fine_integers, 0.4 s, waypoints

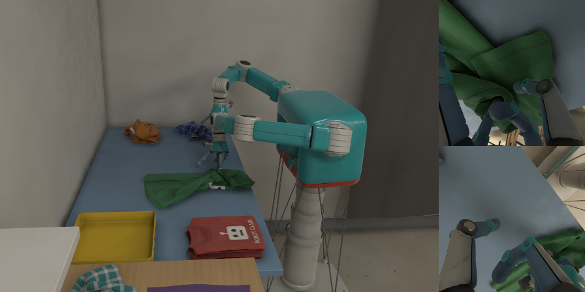R 383 -277 149, 0 1 -100, 2 100 1, 46, tips 0 -30 123, -17 0 79, 0 30 123, -98 0 106. L 403 -72 40, 0 27 -96, -2 -96 -27, 28, tips 0 12 119, 99 0 106, 0 -29 123, 17 0 79. Base. Camera 635 1449 786, -14 -91 -38, -99 13 4
38341,-27714,14894,314,31413,121,4620,0,-2985,12318,-1728,0,7894,0,2975,12334,-9802,0,10645,40258,-7242,3959,-28721,285,-2,2811,0,1216,11950,9854,0,10594,0,-2935,12294,1708,0,7891,0,0,0

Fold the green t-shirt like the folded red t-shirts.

38339,-27713,14894,313,31413,117,4628,0,-3008,12325,-1735,0,7954,0,2950,12347,-9775,0,10636,40250,-7200,4519,-28720,284,-4,3082,0,1265,11953,9790,0,10573,0,-3099,12318,1715,0,7954,-9,2,-3
